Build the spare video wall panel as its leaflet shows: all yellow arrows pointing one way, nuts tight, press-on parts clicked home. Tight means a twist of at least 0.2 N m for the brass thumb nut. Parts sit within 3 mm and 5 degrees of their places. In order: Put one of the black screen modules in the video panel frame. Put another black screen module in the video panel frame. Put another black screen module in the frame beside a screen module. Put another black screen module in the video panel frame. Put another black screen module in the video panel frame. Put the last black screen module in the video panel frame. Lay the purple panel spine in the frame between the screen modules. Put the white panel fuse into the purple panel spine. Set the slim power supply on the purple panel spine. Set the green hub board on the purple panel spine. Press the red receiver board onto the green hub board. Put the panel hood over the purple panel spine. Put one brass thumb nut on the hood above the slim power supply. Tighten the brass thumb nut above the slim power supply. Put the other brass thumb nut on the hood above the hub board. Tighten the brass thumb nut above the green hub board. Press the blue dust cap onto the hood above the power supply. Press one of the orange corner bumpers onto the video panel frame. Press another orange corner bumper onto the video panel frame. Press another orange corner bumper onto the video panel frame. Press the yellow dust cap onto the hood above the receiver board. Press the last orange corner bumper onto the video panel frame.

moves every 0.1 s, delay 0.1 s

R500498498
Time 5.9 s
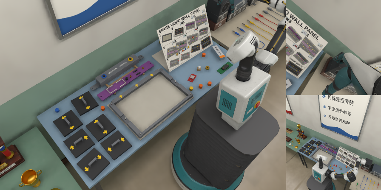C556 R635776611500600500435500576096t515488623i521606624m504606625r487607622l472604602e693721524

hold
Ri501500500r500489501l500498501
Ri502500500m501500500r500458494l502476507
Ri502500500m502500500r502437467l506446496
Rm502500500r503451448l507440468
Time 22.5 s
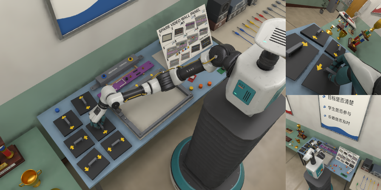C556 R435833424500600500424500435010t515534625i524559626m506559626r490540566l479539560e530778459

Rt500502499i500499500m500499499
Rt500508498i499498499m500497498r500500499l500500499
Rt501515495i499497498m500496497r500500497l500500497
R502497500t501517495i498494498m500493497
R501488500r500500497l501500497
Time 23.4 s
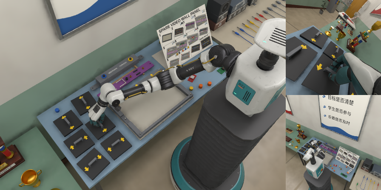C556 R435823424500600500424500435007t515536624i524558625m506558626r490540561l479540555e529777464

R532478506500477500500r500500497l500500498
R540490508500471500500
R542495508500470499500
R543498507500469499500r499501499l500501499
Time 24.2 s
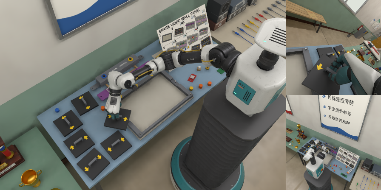C556 R465815429499600500492500400007t515536624i524558625m506558625r490541557l478541552e535767493

R542498508500470499500
R542498508499470499500r500502499
R542498507499469499500
R540499507500470499500
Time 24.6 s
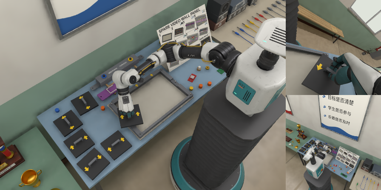C556 R482815433499600500534500406007t515536624i524558625m506558625r490543556l478542551e536761501

R537500507500472499500
R527505505500481499500
R516511502500489500500
R507510501
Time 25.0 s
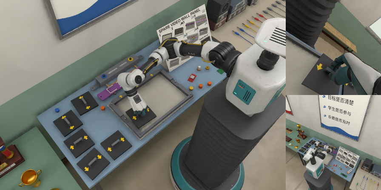C556 R495817435500600500563500422007t515536624i524558625m506558625r490543556l478542551e538762502

R502503500
R501498499500500499500
R501498499
hold
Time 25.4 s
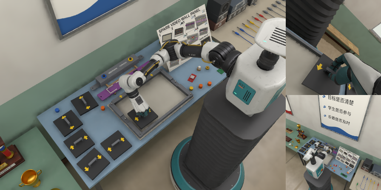C556 R496819435500600500565500424007t515536624i524558625m506558625r490543556l478542551e538763501

R501501499500499500500
R501507499500498499500
R500511499
R500512499500499499500
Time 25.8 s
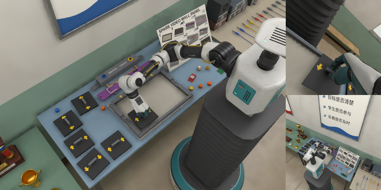C556 R496821435501600500566499425007t515536624i524558625m506558625r490543556l478542551e539767499

R501509497
R501505494
R500503494
R500504496
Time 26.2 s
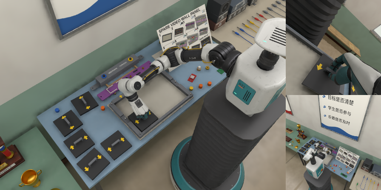C556 R496825434502600500567498426007t515536624i524558625m506558625r490543556l478542551e541772495

R501505498
R501506499
R501506499
R501505499
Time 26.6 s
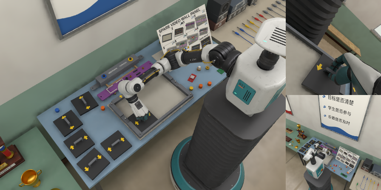C556 R496828433502600500567498426007t515535624i524558625m506557625r490543556l478542551e542774493

hold
R501500500
hold
hold
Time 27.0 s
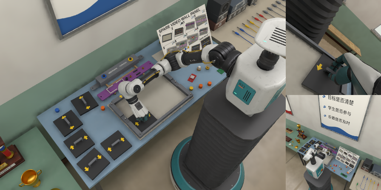C556 R496830433502600500567499426007t515535624i524558625m506557625r490543556l478542551e542775493

R501499499t501512496i499495498m500495498
Rt500505499i500498499m500498499
Rt500499500i500501500m500501500
Rt500497500i500503500m500503500
Rt500495500i500505500m500505500
Rt500492500i500509500m500509500r500499502l500499503
Ri500506500m500507500r500498506
